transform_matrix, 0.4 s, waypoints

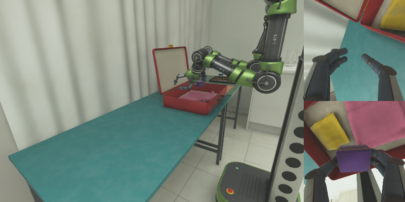R 492 -80 181, 0 0 -100, -31 -95 0, 64, tips 0 -42 145, 12 40 147, -12 39 146. L 530 196 220, 81 0 -59, -56 -30 -77, 33, tips 0 26 146, 12 -24 147, -12 -24 147. Base. Camera 60 1122 473, 57 -76 -33, -81 -59 -4
right matrix: 0.952 -0.306 0.002 0.492 -0.306 -0.952 -0.002 -0.080 0.003 0.001 -1.000 0.181; gripper: 0.064; thumb: 0.000 -0.042 0.145; index: 0.012 0.040 0.147; middle: -0.012 0.039 0.146
left matrix: 0.176 -0.559 0.810 0.530 -0.953 -0.302 -0.001 0.196 0.245 -0.772 -0.586 0.220; gripper: 0.033; thumb: 0.000 0.026 0.146; index: 0.012 -0.024 0.147; middle: -0.012 -0.024 0.147
base: 0.000 0.000 0.000

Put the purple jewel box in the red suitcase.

right matrix: 0.989 -0.147 -0.002 0.464 -0.147 -0.989 0.001 -0.034 -0.002 0.000 -1.000 0.172; gripper: 0.050; thumb: 0.000 -0.028 0.143; index: 0.012 0.029 0.145; middle: -0.012 0.027 0.145
left matrix: 0.198 -0.540 0.818 0.539 -0.939 -0.343 0.001 0.223 0.280 -0.769 -0.575 0.221
